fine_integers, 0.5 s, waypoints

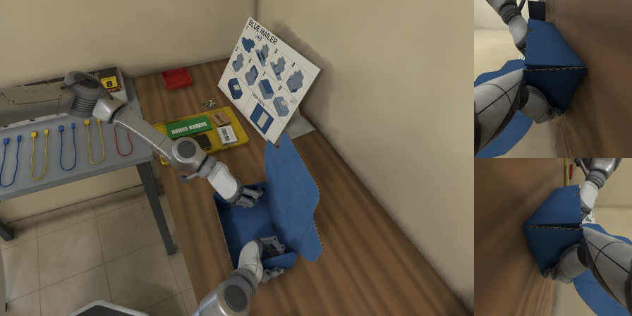R 629 -154 28, 76 -20 -62, 30 95 6, 4, tips 15 30 136, 25 50 130, 6 51 125, -15 53 121. L 685 50 31, 78 -15 -60, 12 99 -8, 4, tips 16 -37 135, 24 -57 131, 10 -58 130, -14 -61 125. Base. Camera 372 -407 795, 34 59 -74, 86 -50 -1
62945,-15369,2787,3686,22087,-961,449,1502,2995,13577,2490,5002,13046,637,5126,12492,-1478,5318,12124,68534,4982,3095,939,22226,-1611,404,1626,-3709,13489,2437,-5654,13094,953,-5812,13044,-1444,-6132,12512,0,0,0

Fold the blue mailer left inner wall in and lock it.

63283,-16575,3085,3446,22257,-1931,543,1503,2904,13574,2521,5000,13107,615,5156,12535,-1488,5328,12226,68767,4974,3182,2120,22319,-734,541,1627,-3613,13490,2439,-5773,13099,966,-5876,13077,-1365,-6192,12531,4,-1,0
